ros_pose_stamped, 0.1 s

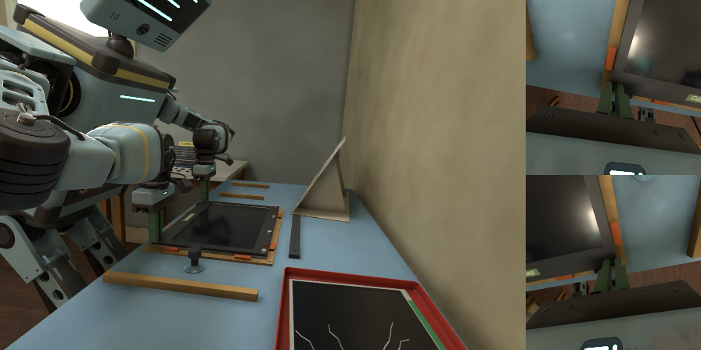R 296 -170 27, -1 0 -100, 1 -100 0, 8. L 297 179 28, 0 0 -100, 0 -100 0, 8. Base. Camera 619 -767 311, -12 97 -19, 99 13 5
right_pose: {position: {x: 0.2960, y: -0.1697, z: 0.0272}, orientation: {x: -1.000, y: -0.003, z: 0.004, w: 0.000}}
right_gripper: {position: 0.0082}
left_pose: {position: {x: 0.2969, y: 0.1793, z: 0.0281}, orientation: {x: -1.000, y: 0.000, z: -0.001, w: 0.001}}
left_gripper: {position: 0.0081}
base: {forward: 0.0000, left: 0.0000, turn_left: 0.000}

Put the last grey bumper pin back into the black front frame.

right_gripper: {position: 0.0242}
left_pose: {position: {x: 0.2969, y: 0.1793, z: 0.0280}, orientation: {x: -1.000, y: 0.000, z: 0.000, w: 0.000}}
left_gripper: {position: 0.0241}
base: {forward: 0.0000, left: -0.0001, turn_left: 0.000}
